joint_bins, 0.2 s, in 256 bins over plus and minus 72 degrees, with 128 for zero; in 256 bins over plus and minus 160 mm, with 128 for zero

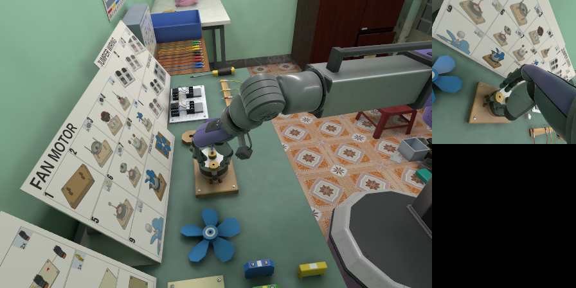R joints -12 96 204 -28 -69 34, 814 79 99, -6 -16 -99, 93 -37 0, 34, tips 15 23 122, 23 72 122, 6 72 123, -8 31 75, -18 32 66. Torso joints 532. Base. Camera 816 528 538, -2 -76 -65, -99 9 -7

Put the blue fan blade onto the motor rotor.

128 132 131 129 124 125 115 128 126 128 128 129 128 128 129 128 128 128 129 128 129 130 128 128 128 128
